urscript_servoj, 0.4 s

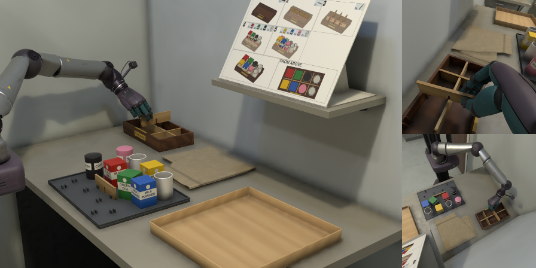R joints -46 72 -45 43 -5 72 132, 726 207 94, 46 -6 -88, -5 -100 4, 1, tips 15 37 124, 24 52 126, 5 53 125, -10 43 57, -21 40 53. Torso joints 630. Base. Camera -342 -1607 717, 56 77 -32, 81 -59 -2
servoj([-0.7952, 1.2609, -0.7824, 0.7551, -0.0878, 1.2498, 2.3034])
rq_move(253)
set_thumb([0.015, 0.037, 0.124])
set_index([0.024, 0.052, 0.126])
set_middle([0.005, 0.053, 0.125])
set_ring([-0.010, 0.043, 0.057])
set_little([-0.021, 0.040, 0.053])
set_torso([0.630])
set_base([0.000, 0.000, 0.0000])

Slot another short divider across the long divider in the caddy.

servoj([-0.7798, 1.3135, -0.7959, 0.6765, -0.0858, 1.3404, 2.3637])
rq_move(255)
set_thumb([0.017, 0.052, 0.119])
set_index([0.022, 0.044, 0.122])
set_middle([0.005, 0.045, 0.121])
set_ring([-0.010, 0.042, 0.056])
set_little([-0.020, 0.040, 0.053])
set_base([0.000, 0.000, 0.0001])
